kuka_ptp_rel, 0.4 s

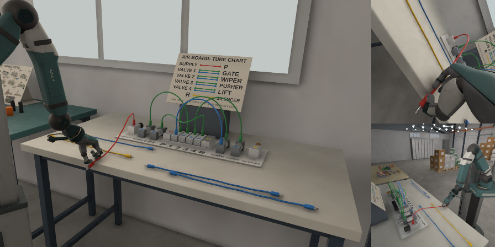R joints 81 32 140 -32 -28, 125 -418 1, -26 -16 -95, 52 -85 0, 9, tips 17 30 106, 18 64 107, 7 44 74. Torso joints 648. Base. Camera -936 -60 502, 76 -59 -29, -60 -80 4

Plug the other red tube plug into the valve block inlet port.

PTP_REL {A1 2.97, A2 2.39, A3 -3.79, A4 -1.07, A5 -7.75}
GRIP(9.6)
SET_index({index_x -0.3, index_y 0.4, index_z 1.1})
